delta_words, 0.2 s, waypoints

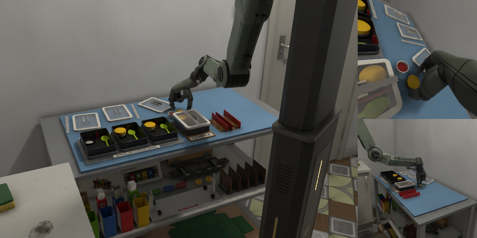R 14 736 1589, 0 100 0, -91 0 42, 37, tips 20 18 149, 20 94 150, 8 52 90, -13 49 79. Base. Camera 1599, 0 45 89, 100 -1 0

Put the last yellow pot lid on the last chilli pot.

R down 12 tipaway 0 open 1t500500500i500500500m500500500r500500500
